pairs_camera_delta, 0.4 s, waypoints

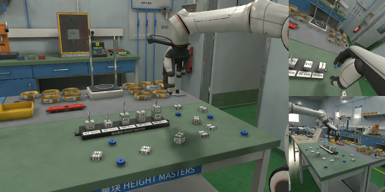R 107 -39 1029, -2 96 28, 0 -28 96, 50, tips 21 30 176, 34 102 178, 9 102 178, -14 57 94, -31 56 84. Base. Camera 1219, 1 -96 -29

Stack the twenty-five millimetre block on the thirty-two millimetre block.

position x=+90 y=+33 z=+31 rotation rx=-0.2 ry=+5.9 rz=+1.2 grip=+1 thumb thumb_x=+0 thumb_y=+0 thumb_z=+0 index index_x=+0 index_y=-1 index_z=+0 middle middle_x=+0 middle_y=+0 middle_z=+0 ring ring_x=+0 ring_y=+0 ring_z=+0 little little_x=+1 little_y=+0 little_z=+0 | base forward=+0 left=+0 turn_left=+0.0
